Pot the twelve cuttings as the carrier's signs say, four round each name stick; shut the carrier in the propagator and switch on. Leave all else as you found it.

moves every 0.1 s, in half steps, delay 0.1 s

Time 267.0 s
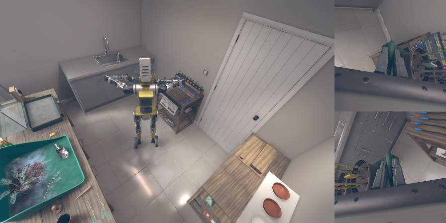C547 R497825712469555577586550499011e576769644 L404825713533556576587450499012e341767619

B512500485
R499498498 L497496497 B507500491
hold
R500496496 B502500502
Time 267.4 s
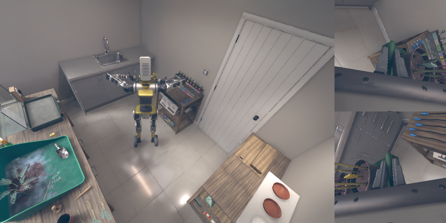C547 R501825715472555578586550496011e578769644 L408825720536556574587450495012e342767630

B506500507
B512500512
B517500518
B521500524
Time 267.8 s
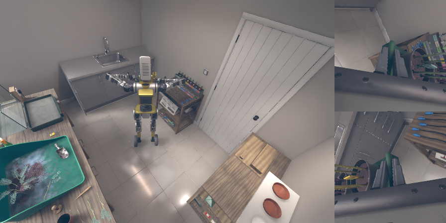C547 R497825719470555578586550498011e577769649 L404825721534556575587450498012e341767630

B526501530
R499498498 B531501535
L496498501 B535501540
B539501544
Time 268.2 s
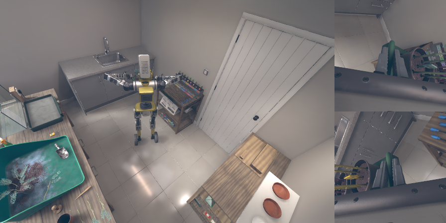C547 R482825733463555575586550506011e569769669 L390825727527556578586450506012e336767630

L497496499 B543502549
B547503554
B551503559
B555503562
